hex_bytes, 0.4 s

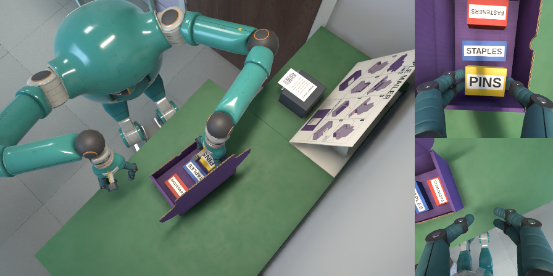R -302 1023 216, 9 98 -19, -91 0 -41, 34, tips 0 -26 146, 12 25 146, -12 25 147. L -38 1089 299, -16 98 -13, -63 0 78, 66, tips 0 44 145, 12 -38 146, -12 -38 146. Base. Camera 1159, -4 95 32, 100 4 0

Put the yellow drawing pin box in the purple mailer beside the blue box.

800800800800800800BAD8008008008008008008008008007A57FF9E37F57F380C98F800800800800800800800800800800800800
